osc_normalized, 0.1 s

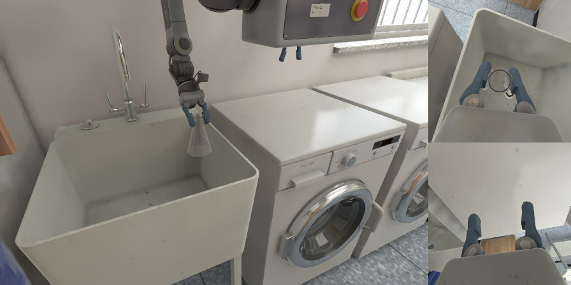R 311 -213 1069, 0 0 -100, 0 -100 0, 72. L 101 266 956, -70 -5 -71, -7 100 0, 29. Camera -519 464 1244, 81 -32 -49, -38 -93 -2

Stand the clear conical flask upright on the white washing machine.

[0.000, 0.000, 0.000, 0.000, 0.000, 0.000, -1.00, 0.052, -0.114, 0.075, 0.000, 0.000, 0.000, 0.99]
